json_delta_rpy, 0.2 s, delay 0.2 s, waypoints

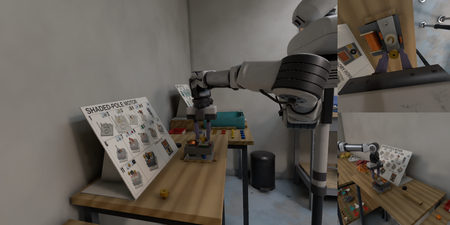R 588 64 99, 1 -1 -100, -100 4 -1, 31. Base. Camera 470 806 304, 32 -94 -13, -95 -31 -7

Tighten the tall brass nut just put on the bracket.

{"arm": {"position": {"x": -0.2, "y": 0.2, "z": -0.2}, "rotation": {"roll": 0.4, "pitch": 0.0, "yaw": 3.3}, "grip": 0.13}, "base": {"forward": -0.1, "left": 0.0, "turn_left": 0.0}}
